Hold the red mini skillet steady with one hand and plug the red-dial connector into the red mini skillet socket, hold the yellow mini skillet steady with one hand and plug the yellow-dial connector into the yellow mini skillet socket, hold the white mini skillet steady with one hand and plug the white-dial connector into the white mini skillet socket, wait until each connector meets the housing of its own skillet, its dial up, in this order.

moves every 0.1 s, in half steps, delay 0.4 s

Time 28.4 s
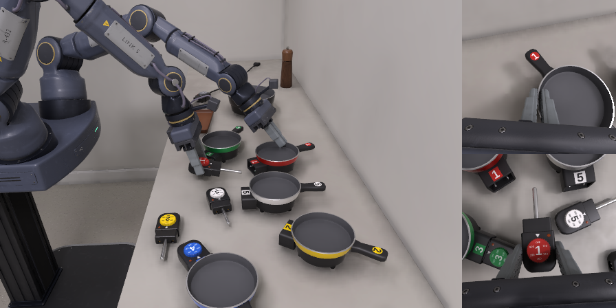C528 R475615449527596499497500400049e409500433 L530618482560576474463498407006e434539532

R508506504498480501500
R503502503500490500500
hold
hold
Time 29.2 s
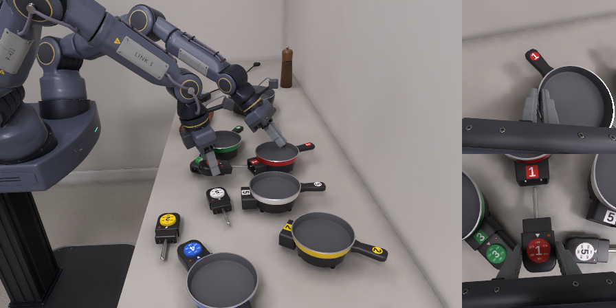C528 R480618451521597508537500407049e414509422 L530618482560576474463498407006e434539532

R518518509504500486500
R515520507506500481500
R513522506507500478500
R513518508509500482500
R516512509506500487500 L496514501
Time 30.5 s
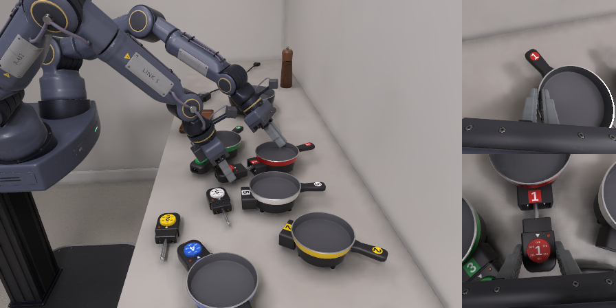C528 R491625456539591515537500407049e420514424 L530618482560576474463498407006e434539532

R531498521 L481532494
R536496526
R539496527 L480532490
R536496526
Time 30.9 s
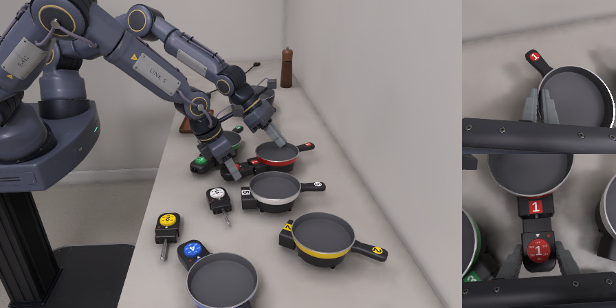C528 R494625457539591514536499407049e422516426 L530618482562574475464499407006e433539531

R534496526e514520504
R529496524e512518504
R522496522e510512505 L478532493
Re508510506
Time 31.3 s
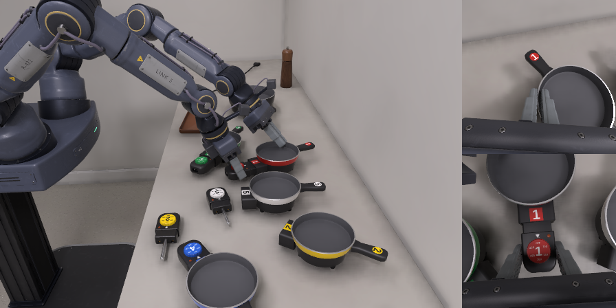C528 R498625458537592514537499407049e423518426 L530618482562574475464499407006e433538531

hold
hold
R508496512501500497500 L486516496503502503500
R499496504500500500514 L494500500500500500518
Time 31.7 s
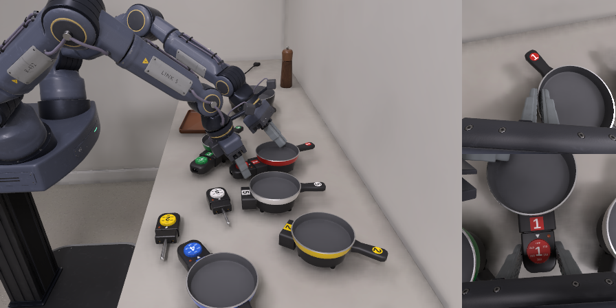C528 R500625459537592514537499407049e425520426 L530618482563574475464499407006e433538531

R497496503500500500511 L494496502
hold
hold
L498500505
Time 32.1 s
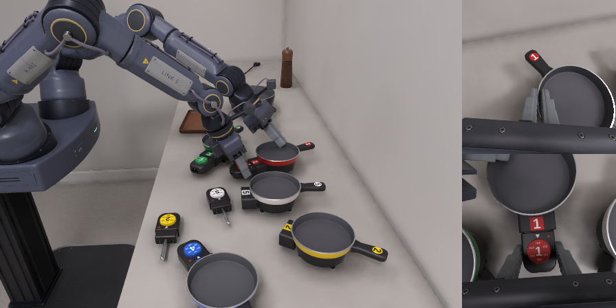C528 R500625459537592514537499407049e425520426 L530618482563574475464499407006e433538531

hold
L496496501
R498490501 L489498504
R498480501 L477496508
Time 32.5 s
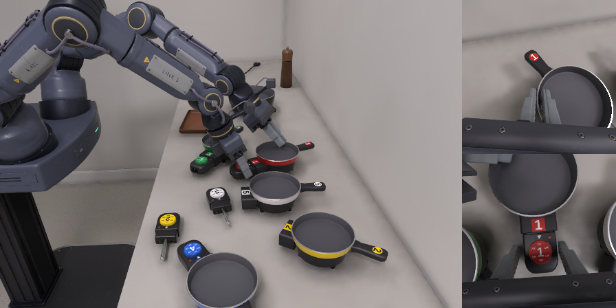C528 R500625460537592514538499407060e424520427 L530618482562574474464498407016e433537531

R501462497501502497500 L461496516
R503448490501504496500 L446494521
R509438476502506495500 L438486523
R515436463502508493491 L440480516500502500500
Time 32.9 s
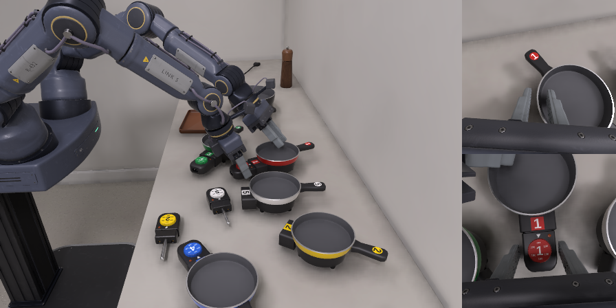C528 R500624459537592514537499407060e424519426 L529618482562574475464499407024e432536531

R523448443503512490500 L451478498501508502500
R528466429503514490482 L461480478501516504500
R535482412505514490500 L465484461501522504500
R540492406505512490483 L465490447501526504504
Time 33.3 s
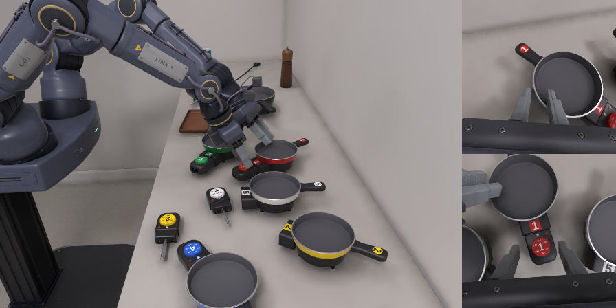C528 R501614457539591513535499406060e420514424 L520616486563574475464499407024e427525530

R540498402502514489500 L463492435503530503500
R540498402502514489491 L461494429503534503513
R538496402502514489500 L458498426503536503500
R538496402502514489500 L457500424503536503509
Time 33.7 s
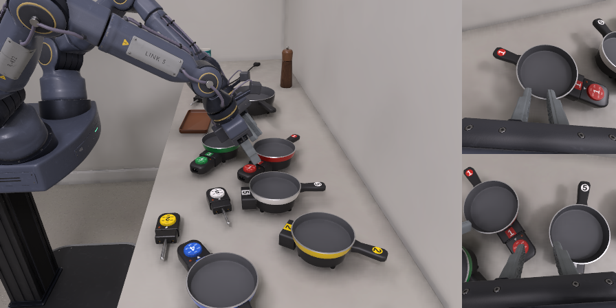C528 R507606442546588512526499403042e416513418 L511612482559575470455499411024e424519533

R538496402500512487500 L456500422503536503500
R537496405500512487500 L457498424503536503509
R539496404501514489500e507554466 L457498424503538503500e524552496
R540496402501514489500e511562471 L456500422503538503509
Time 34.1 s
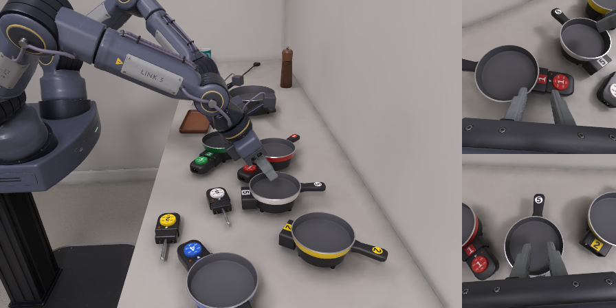C528 R516606421554584509517500401024e415520409 L503611467549577459435500424037e427522537

R538498400501514489500 L459500430503534503500
R535498405500514487500 L461498435503532503506
R534500414500512487500 L465496442503528501500
R529504424499510490500 L469500452503524501500
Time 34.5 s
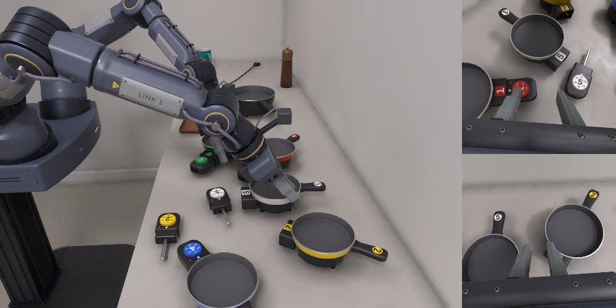C528 R524606400561579504507500400024e416529402 L494611450534579450417500444055e431530536

R520504447500508494500 L478500465500516500500
R512500468499506496500 L484498478500512500500
R504498488499502496500 L490496491
R499498498 L495498498
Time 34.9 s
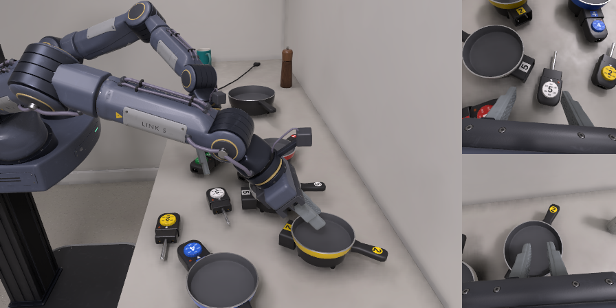C528 R532606380567574499498500400024e419542398 L487611436520581446406500465070e433539530

hold
hold
hold
hold
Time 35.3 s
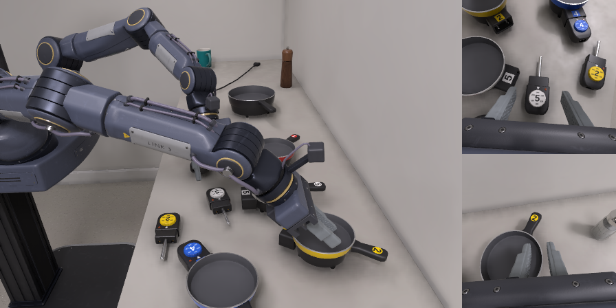C528 R536607372569572496494500400024e422550399 L483611431515582445404500474070e433542527

hold
R496496506
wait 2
L499498503
hold
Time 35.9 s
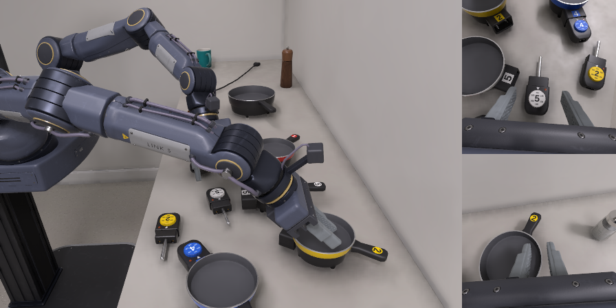C528 R536607371570572496494500400024e422550399 L483612431515582445404500473070e433542526

L499504503
L497514503
L499530503
L499546503
L499554503
L499550503500502500500
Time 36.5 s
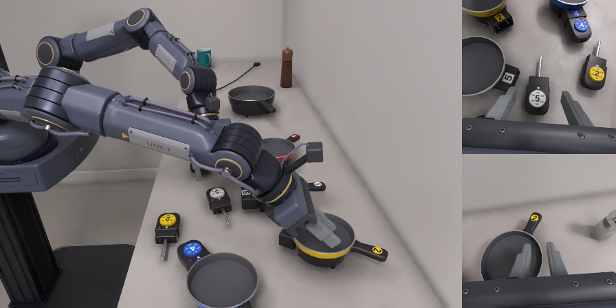C528 R536607372570572496494500400024e422549399 L483612431515582445404500473070e433542526

L498538501
L498522501
L496510501
hold
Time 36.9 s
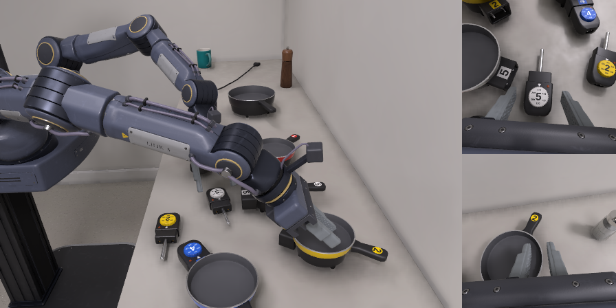C528 R536607372569572496494500400024e422549399 L484621431515582445404500473070e434547526

hold
hold
L499496503500500500460
L499498503500500500460
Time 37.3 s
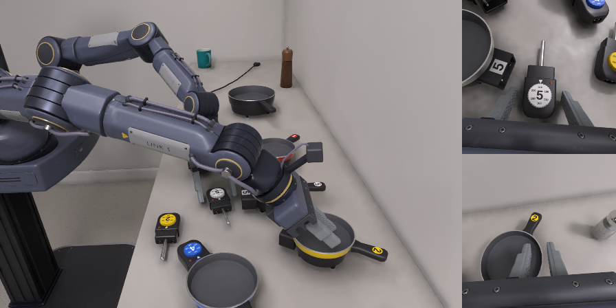C528 R536607372569572496494500400024e422549399 L484627431514582445403500474070e434551525

L499498503499500498460
hold
L497496503500500500460
L498498501500500500460
L498498501500500500490
L498498501500500500490
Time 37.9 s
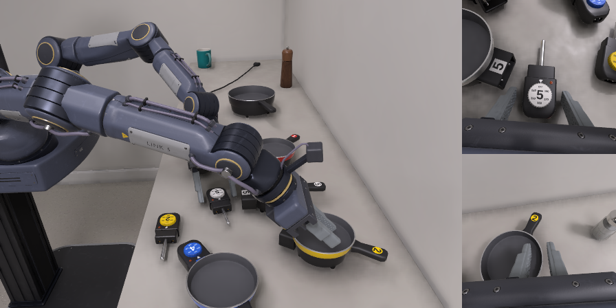C528 R536607372570572496494500400024e422549399 L484627431515582445403500474065e434551525

L497494503500498500490
L498488507500494500500
L499482515500486500500
L499482528500474500500
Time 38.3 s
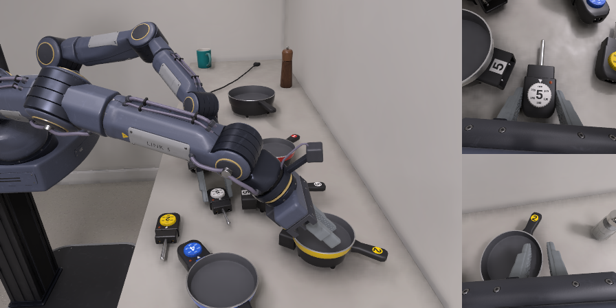C528 R536607372569572496494500400024e422549399 L484627431515582445403500474049e434551525

L497490535500468500500
L497504533500470500500
L498512524500480500500
L498510513500490500500
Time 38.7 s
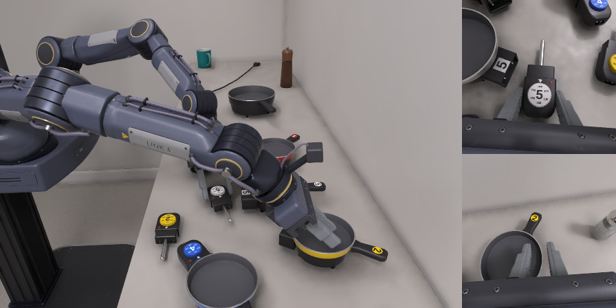C528 R536607372569572496494500400024e422549399 L484626432517582446405500469049e434548525

L498506505
hold
L498498501499500498500
hold
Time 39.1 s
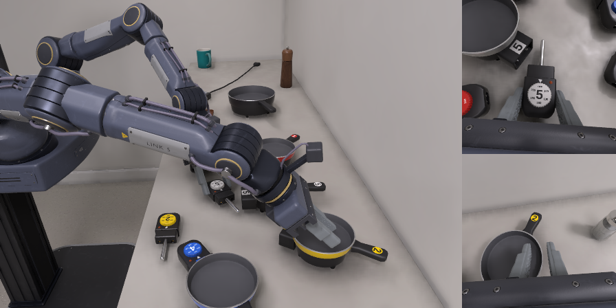C528 R536607372570572496494500400024e422550399 L484626438528582450413500451049e431538525

hold
L497498503500500500514
L496496506500500500513
L498490505
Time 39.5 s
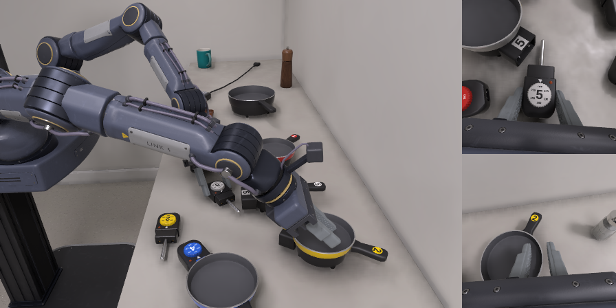C528 R536607372569572496494500400024e422550399 L484627438529582451413500450049e431538524

L496480501
L494462496498504501500
L488450489497510499500
L477444476495516498500
L463448460492524496500
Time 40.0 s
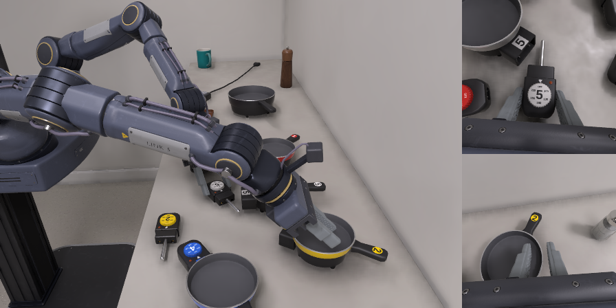C528 R536607372569572496494500400024e422549399 L484626439529582451413500450057e431537525

R496496501 L449460445490530497500
L441474434488532496504
L433488424488534496500
L430494420489534498506e507550478
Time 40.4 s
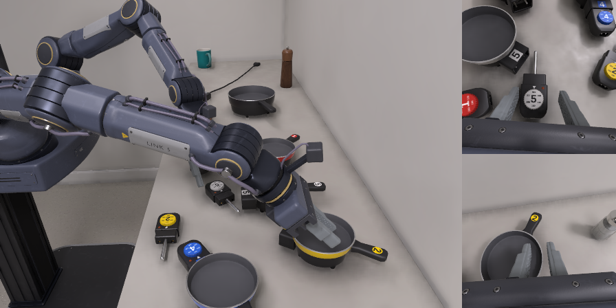C528 R536607372570572496494500400024e422549399 L481617436526581447410500456062e430534527

L434496430489530499500e507552477
R497498503 L444496441489526499508
L458496457491518499500
L472498474496510499500
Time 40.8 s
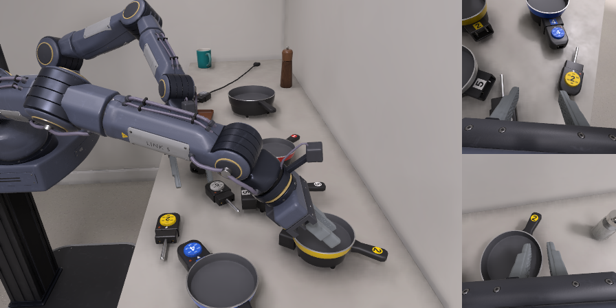C528 R536607372570572496494500400024e421549399 L470612422515576437403500477062e431537526

L485498488498506501500
L495498498
hold
hold
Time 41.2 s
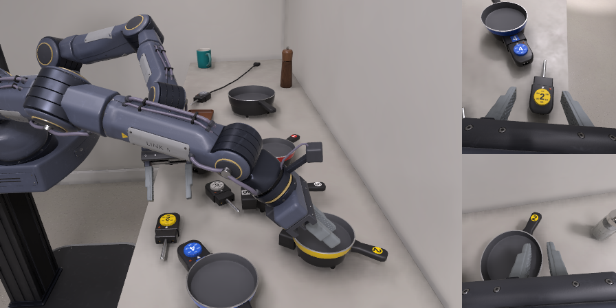C528 R536607372569572496494500400024e421549399 L458611409503571430400500496070e432546521

R496510501500502500500 L496508501
R496526501 L498522501
R498544501 L498542501
R498548501 L499552503
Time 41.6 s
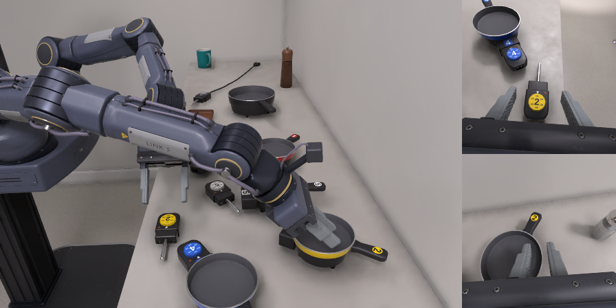C528 R536607372569572496494500400024e421549399 L457611407501571430400500499070e432547520

R496538501 L499552503
R496520501 L499546503
R496506501 L498530501
L498516501
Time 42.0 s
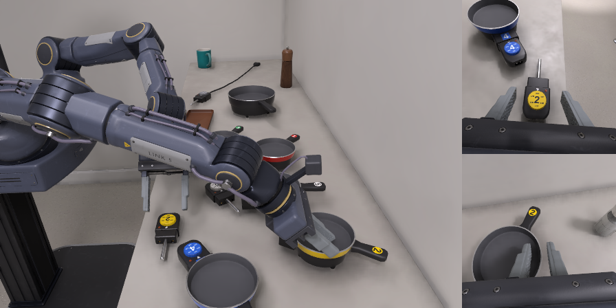C528 R536614371569572495493500400024e422553399 L457618407501571430400499499070e432550519

hold
L499502503
R496506501499500503476 L499498503499500498460
L499498503499500498460
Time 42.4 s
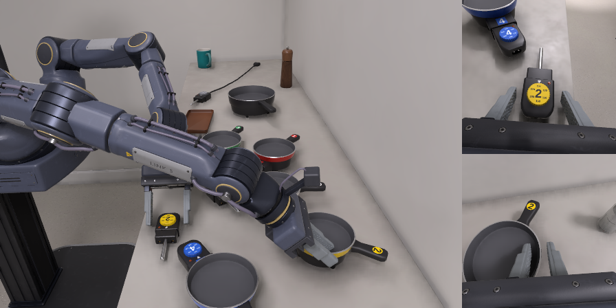C528 R536617371570571495493500400024e423556399 L457626407501571429400500498070e432556518

L499496503500500500460
hold
R497504503500500500500 L498498501500500500460
L498498501500500500460
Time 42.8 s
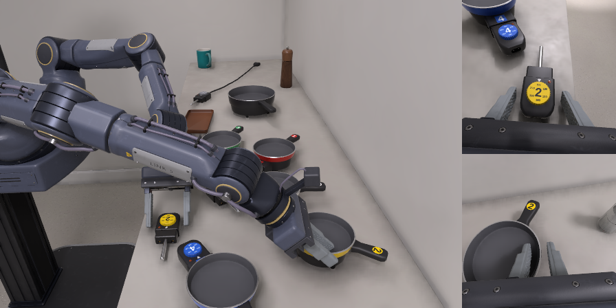C528 R536617371570572495493500400024e423556399 L457627407501571429400500499070e432557518

L498498501500500500490
L498498501500500500490
L499498503500500500490
hold
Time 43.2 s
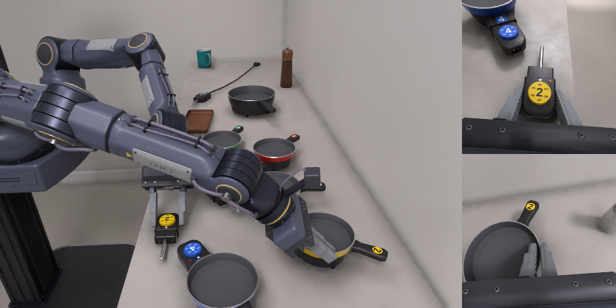C528 R536617371570571496493501400006e423556399 L457627407501571430400500498049e432557518

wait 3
R493502504501498502500 L498494501
R491500505505498502500 L499488503500498500500
R484502508509498501500 L499478503499492498500
R472502510511496501500 L499472504499486498500
R460502514506494500500 L499466504500480500500
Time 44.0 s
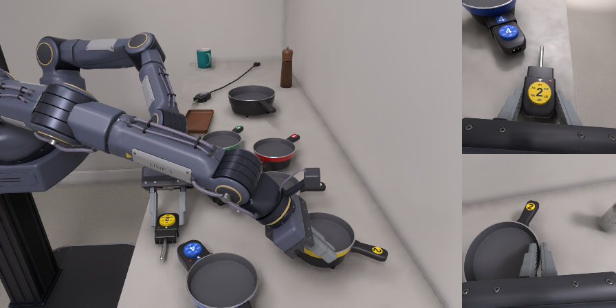C528 R536617371570571496493502400005e422556399 L457627407501571430400500499049e432557518

R453502516503494501500 L504464507500474500500
R445500519499494503500 L505462509500468500500
R441500520499492503500 L505464513500462500500
R437502520 L507468519500460500500
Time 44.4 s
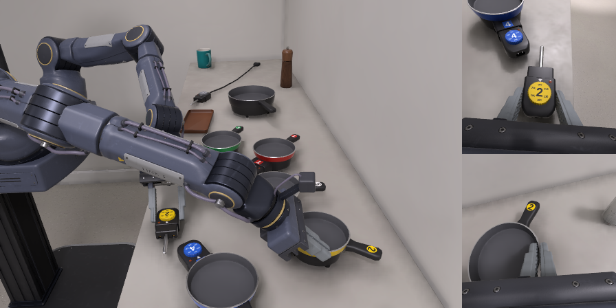C528 R532617372570571503493511401004e420555396 L457623407506571430400500491049e432552518

R438502521498494501500 L508474525500458500500
R439500521 L510486528500458500500
R445502519497496503500 L510498530500458500500
R453502516496496501500 L512512528500458500500
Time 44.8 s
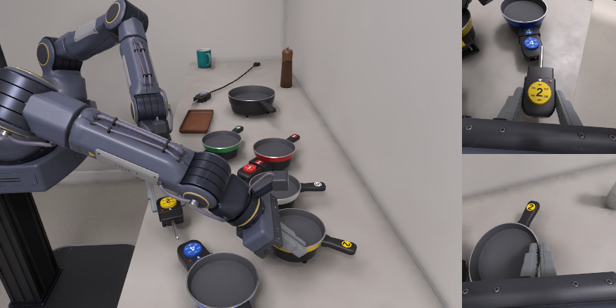C528 R522617375570571506497512401004e411547388 L459616409523571433405500467049e424534512

R460502514494496502500 L510520524500460500500
R470502510488498502500 L509528520502462499500
R479502507484498501500 L508528516502466499500
R487504506482498502500 L506528513499470498500
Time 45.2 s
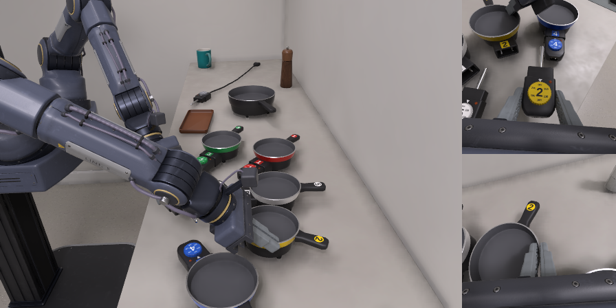C528 R511617379570571507498512401004e402538384 L461614415541571443419499441049e406521499

R491504503484498503500 L505526509499474498500
R495502504488496502500 L504518505500482500500
L501512504500488500500
R494504502
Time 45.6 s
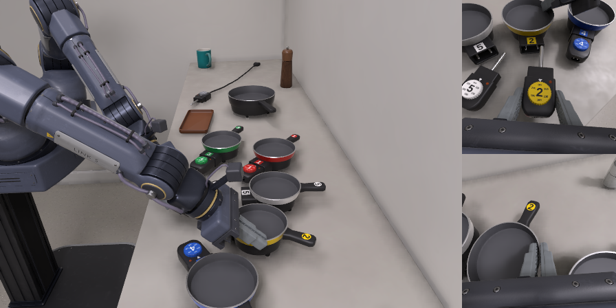C528 R506617381570571503498506400005e399533385 L464619418555571456438500422049e390524485

hold
hold
hold
R494506502 L502500495500496500500
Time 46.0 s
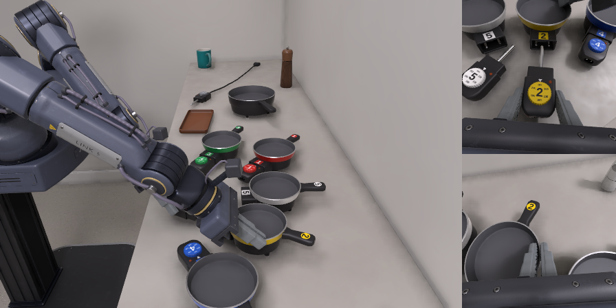C528 R506617381570571501499502400005e401530387 L465623419560571463448500415049e383530479

R494508502 L507502489500492500500
L511504483500492500500
R495510504 L516502484
R495512504 L521500487499498498500
R495514504 L521498487
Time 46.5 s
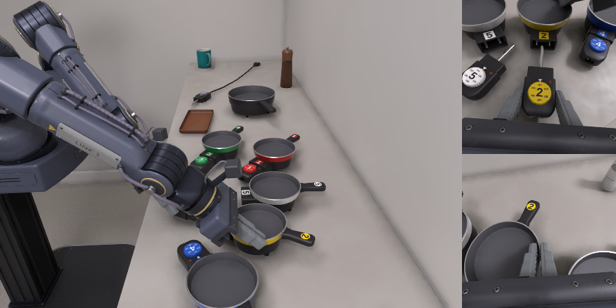C528 R506617381570571500498502400005e400530387 L465623419560571463448500414049e382532478

R495518504 L523498488
R495520504 L525498487500500500500
R493524504 L525498487
R491528505 L523498486
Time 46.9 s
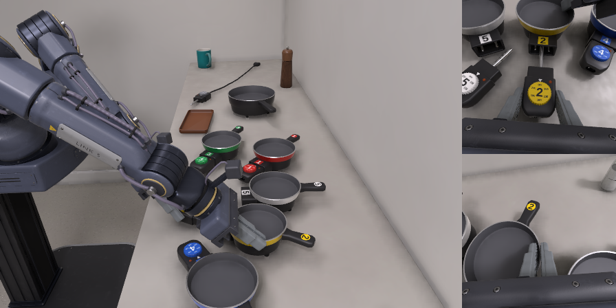C528 R506617380570571500499502400005e401530387 L468624415562571466452500412049e384537477

R486528507 L518498485
R482530510 L518498483
R481530511 L519496483
R479532513 L521496482
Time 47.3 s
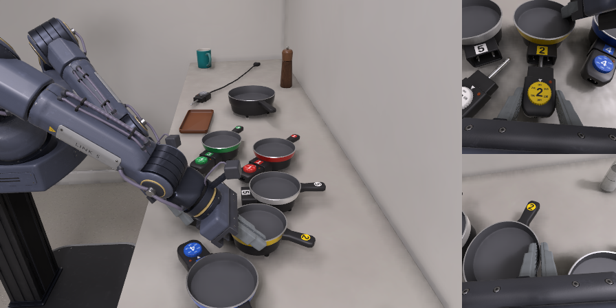C528 R506617380571570500499502400006e401531387 L474624412562571466452500412049e389541477

L528496478
L532496476
L532496476
R478532516 L529496475
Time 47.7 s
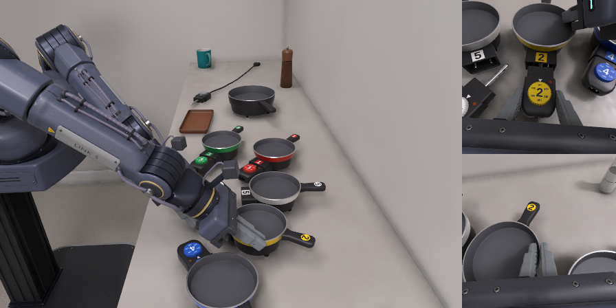C528 R506617380573569499498501400006e401531387 L476624410562572468453501412049e392545478

L526496478
L523496480
hold
hold
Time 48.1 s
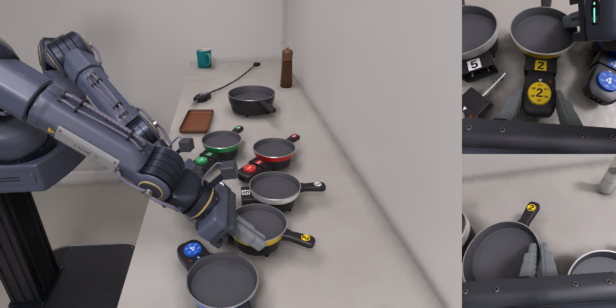C528 R506617380573568499498500400006e400531386 L481624408561572468453501412049e396549479

R476532523
L518494483
hold
hold
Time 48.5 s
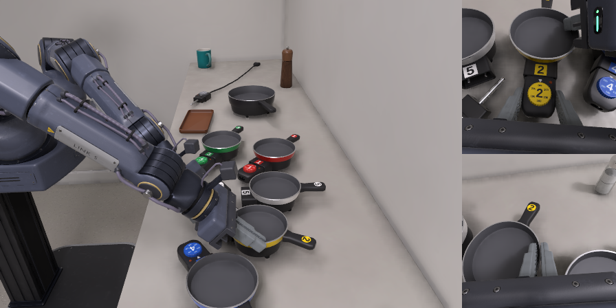C528 R506617379573568497496500400006e401531387 L482624406560573468452501412049e399553480

R486516513500496513500 L506496494497500497500
R494502506500498513500 L497496503499500498515
R496500506499500511500 L495498504499500498511
hold
R495500504
R495502504496498501500
hold
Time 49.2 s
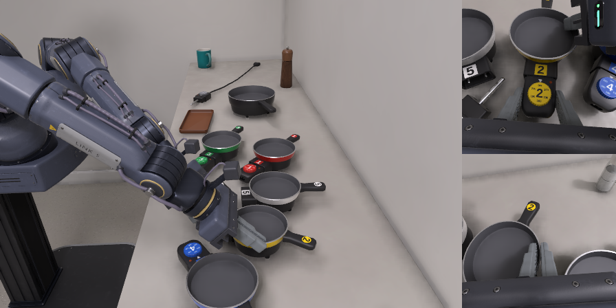C528 R506617379571571498496501400006e401530387 L482624406560573468452501412049e399552480

L499496503
L499490503
L499482503
R497504503501498502500 L496468506501504502500
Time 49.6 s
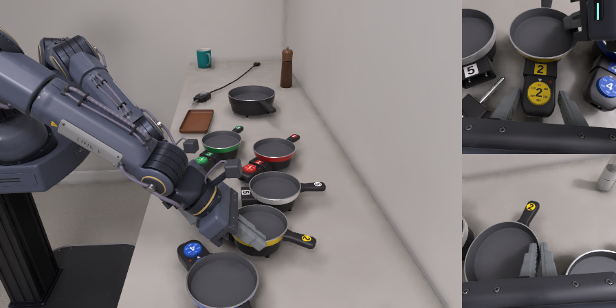C528 R506617380571571498496501400005e401529388 L482624407561573468452501412060e398551480

R499504503505498502500 L498452511501510502500
R503504501511498502500 L500444525501518502500
R510504499515500501500 L501446540501524502503
R521504495515502499500 L501456557501530504500
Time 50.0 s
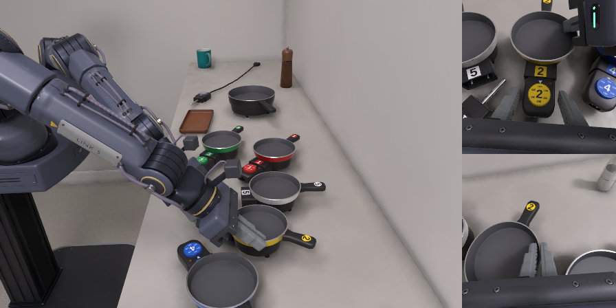C528 R506617380571571498496502400005e401529388 L482622407560573468452501412060e398550480

R533502491510504499500 L501474571501536504505
R542498488504506501500 L501490584501538504500
R549498487500508500500 L501500589501536504500
R554500486500508500500 L501506582501534504500
